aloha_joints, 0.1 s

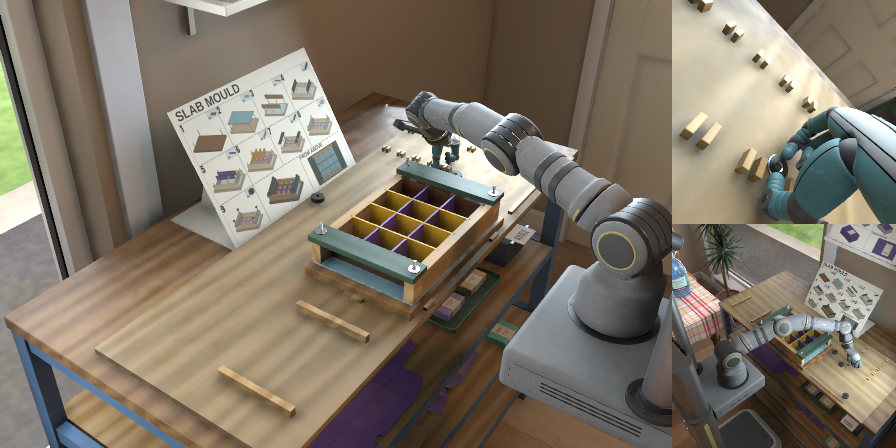R joints 11 71 -32 43 -8 62 82, 566 -327 9, 0 0 -100, -16 -99 0, 9, tips 15 24 90, 15 54 91, 5 37 59. Torso joints 542. Base. Camera -132 1048 879, 49 -67 -56, -81 -59 -1
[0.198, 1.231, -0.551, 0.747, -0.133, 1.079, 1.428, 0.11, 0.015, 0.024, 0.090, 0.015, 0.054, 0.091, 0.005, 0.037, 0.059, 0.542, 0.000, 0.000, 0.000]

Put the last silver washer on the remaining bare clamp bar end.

[0.199, 1.235, -0.550, 0.744, -0.132, 1.079, 1.428, 0.00, 0.015, 0.027, 0.089, 0.016, 0.049, 0.090, 0.005, 0.037, 0.055, 0.542, 0.000, 0.000, 0.000]
